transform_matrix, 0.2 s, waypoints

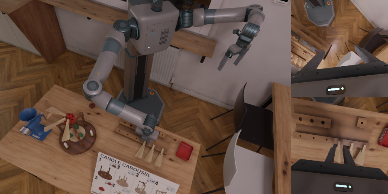R 634 -306 80, -3 4 -100, 75 66 0, 28. L 499 318 405, 0 0 -100, 0 100 0, 128. Base. Camera 1006 -607 1185, -50 33 -80, 44 89 10
right matrix: -0.660 0.751 -0.032 0.634 0.750 0.660 0.038 -0.306 0.050 0.001 -0.999 0.080; gripper: 0.028
left matrix: -1.000 0.000 -0.002 0.499 0.000 1.000 -0.002 0.318 0.002 -0.002 -1.000 0.405; gripper: 0.128
base: 0.000 0.000 0.000

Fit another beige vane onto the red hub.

right matrix: -0.659 0.751 -0.036 0.633 0.750 0.660 0.038 -0.306 0.052 -0.002 -0.999 0.077
left matrix: -1.000 0.000 -0.003 0.499 0.000 1.000 -0.002 0.318 0.003 -0.002 -1.000 0.405
